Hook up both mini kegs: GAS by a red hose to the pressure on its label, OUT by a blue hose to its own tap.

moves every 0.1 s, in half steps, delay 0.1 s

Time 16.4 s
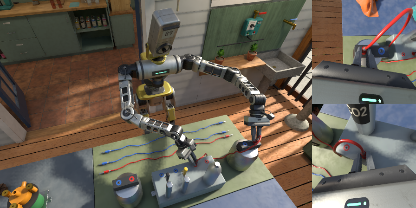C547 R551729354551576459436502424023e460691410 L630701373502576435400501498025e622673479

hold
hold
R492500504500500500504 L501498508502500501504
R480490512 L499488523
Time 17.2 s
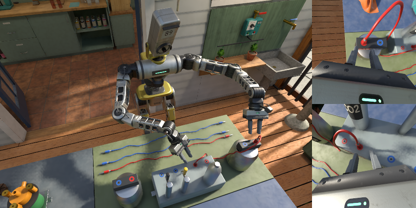C547 R536723359549578460437501423034e443689409 L629696384503582442400507504034e625669486

R380500507508478546500 L488516555537528474500
R378506502510476550500 L486530551539528472500
R376510498510474550500 L486538545539528472500
R376512495512474551500 L485544542542528472500
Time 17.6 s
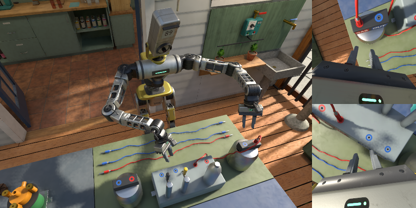C547 R509724359524593472454486412034e433682409 L626702396512593466407523530034e625667485

R377514494512476551500e476468501 L486546538542528472500
R379514492510476550500e479470500 L486550535539528472500
R377514491510476550500 L487552534539528472500
R379514492510476550500 L489552532539528472500e487502471
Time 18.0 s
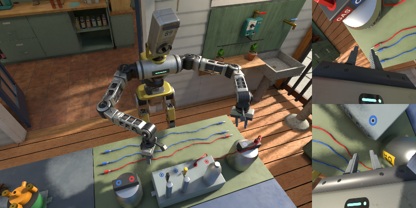C547 R482727358492598481478480405034e428676409 L623713404528596491422528556034e622668479

R379514492509476552500 L490554528539528472500e484504469
R379512492509476552500 L491554526539528472500
R381516492510476550500 L491554526540528474500
R381518492510476550500 L491556524537528474500
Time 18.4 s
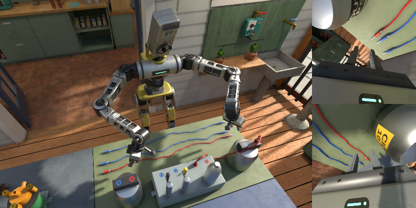C547 R456730356459589483504483401034e423674411 L621724410548587511443521579034e618670472

R384522492509476549500 L490558521537526474500
R389526493510476547500e475500511 L493556518537526474500
R403534495508480543500 L495552512533524476500
R426538495506484534500 L496544507527520481500
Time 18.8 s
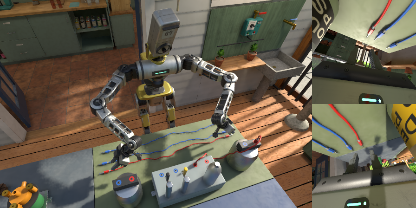C547 R431736354433571479525495403034e418675413 L619737414567571522463507593034e612676464

R453538497503488521500 L498534506519514487500
R476534498 L499528504511508493500
R492524501500500503500 L499520502
L500510500
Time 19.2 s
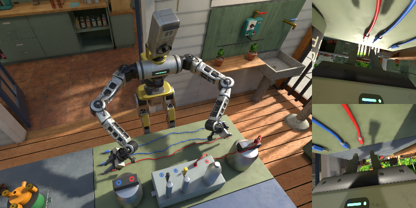C547 R424743354427564477530500405034e417679414 L619743415573564523470500595034e609679461

R500502500 L500504500500500500500
hold
hold
hold
R500510500500500500493 L501510498498500499493e495498496
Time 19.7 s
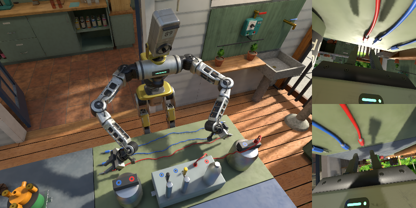C547 R424743354427564477530500405034e418679413 L619743415573564523470499595034e609680461

R500522500 L501520498
R503530500500502500500 L500528497
R502532501 L500532497
R500528500 L500528500
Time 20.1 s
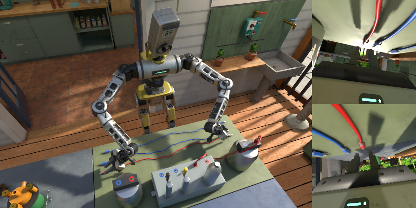C547 R424748354427564478529500404027e420682413 L619748414573564523470500595027e607682460

R500522500 L499522502
R501514498 L500514500
R500510500500500500473 L500510500499500502473
L500504500
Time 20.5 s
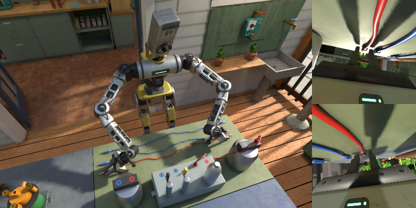C547 R424752354427564478529500404025e421684413 L619752414573564523470500595027e606684460

L500500500500500500500
hold
R502500501 L500498500
R503488505500500497500 L494486501499500502500
R508472506498504493500 L487472500496498505500
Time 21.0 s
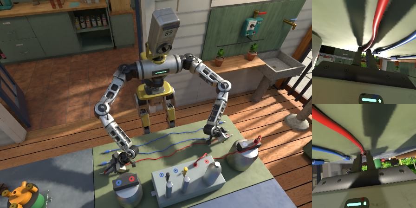C547 R425752354427564478529500404014e420683413 L619752415573564523470500595014e607683460

R514452509493512484500 L477458499487492513500
R521440510487520471500 L465448495479486522500
R528430507485524462500 L455442486474482528500
R533424504485528459500 L445444478470480532500
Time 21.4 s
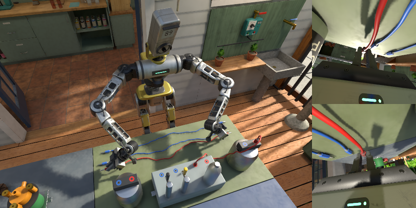C547 R428741356436574480518489402014e413677415 L613742414563575519463508592014e611678464

R537424500485530456500 L441448471469478534500
R541426495485528456500e478468510 L439452467469478531500e508480506
R542426491483528457500 L436456462469480531500e505484504
R543426489482530456500 L435460459469480534500e503492503
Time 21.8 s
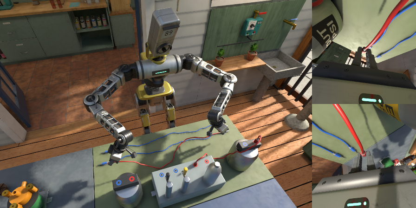C547 R437724356459590482490476403014e408670418 L599731407540591507445518582014e613674465

R546430486483528455500 L438464456469480534500e502496501
R547430482485528456500 L439466452467480533500
R548432477483528457500 L439470449467480533500
R549436473483528457500 L441472446467480533500
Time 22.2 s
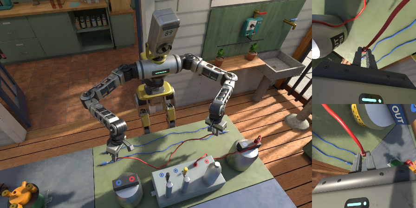C547 R447708352487596476460472412014e407667419 L585723397516598488429520567014e613674465

R547438469482528456500 L444474443470480532500
R548440464482528456500 L446476437470480532500
R547446456482528456500 L454478430467480533500
R546452448483528457500 L462480427467480533500
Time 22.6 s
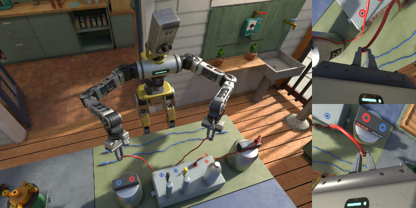C547 R457695345512592463434479427014e408666418 L573717383496594466415514551014e611677463

R543462442483528457500 L475486424469480531500
R540472440484526460500e515504492 L483492426470482530500e491522495
R530486442487520468500e516504490 L493500434475486524500e491518495
R523498451491514477500 L499508445482490516500
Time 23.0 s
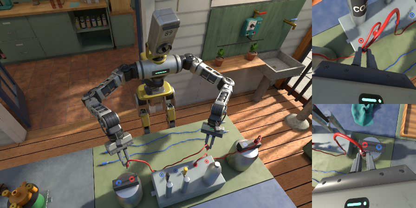C547 R467687332529581449417495444014e412667416 L568715367481581445407503536014e608682461

R515512466495508488500 L502516463491494508500
R508518481 L504520480
R502512491 L504514493
L503506497
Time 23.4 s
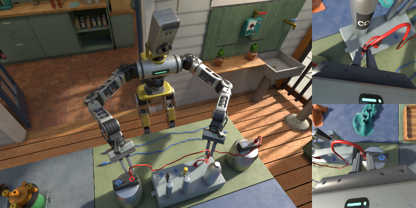C547 R469690326533577445414500449014e414669414 L568718360479577439405500532014e606684460

hold
hold
hold
hold
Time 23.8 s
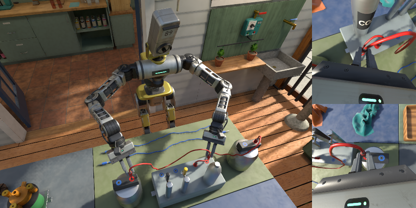C547 R469690325533577445414500449014e415669414 L569718360479577439405500532014e606684460

R500500500
hold
hold
hold
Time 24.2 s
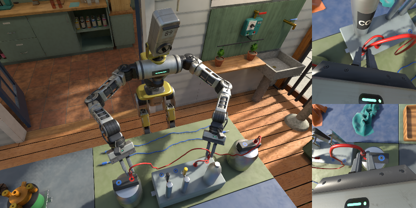C547 R469690325533577445414500449014e415669414 L569718360479577439405500532014e606684460

hold
hold
hold
hold
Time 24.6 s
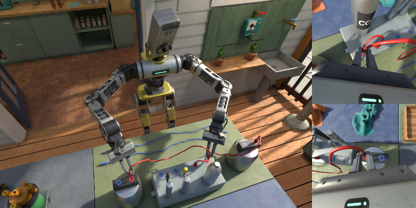C547 R469690325533577445414500449014e415669414 L569718360479577439405500532014e606684460

hold
hold
hold
hold
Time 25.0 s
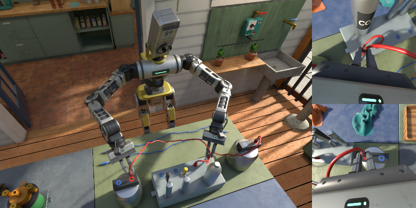C547 R469690325533577445414500448014e415669414 L569718360479577439405500532014e606684460

hold
R500508500500502497500 L498508499499498502500
R500514500 L500514497
R500514500 L500514497
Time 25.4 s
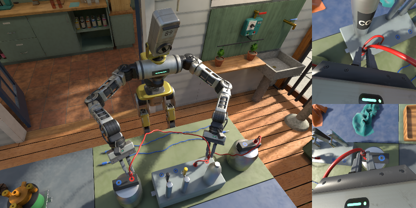C547 R469691326533576445414501449014e414670414 L568719360479576439405500532014e606685460

R498510499 L498510499
R498510499 L498508499
R500510500501502498500 L500510500
R500512500 L500512500
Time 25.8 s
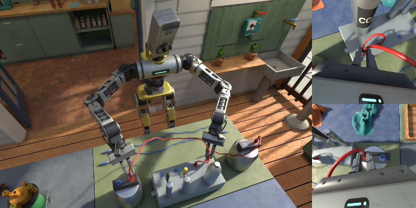C547 R469693325533576444414501449014e414671415 L568721359479576439405500532014e606686460

R500514500500500500500 L500514500
R500522500 L500520500502500501500
R501526498502500501500 L501528498503500500500
R500532500504500501500 L500532500503500500500
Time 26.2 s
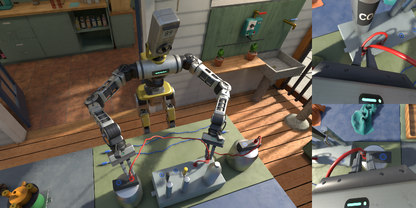C547 R469696325534576444414501450014e413672415 L568724359479576439405499531014e605687460

R500544497507500504500 L501542498507500498500
R500552497510500503500 L501544498508500499500
R498554499510500503500 L501554498511500499500
R500564497513500506500 L501562498
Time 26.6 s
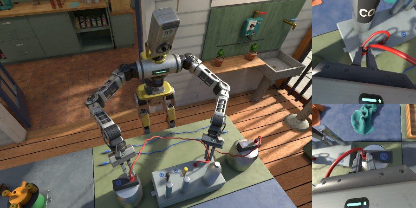C547 R469698325534575444413502450014e413674415 L568726359479576439405499532014e604689460

R501570496 L501568498513500497500
R500574497 L501556498
R498566499515498507500 L501560498513498497500
R498560499 L503562500
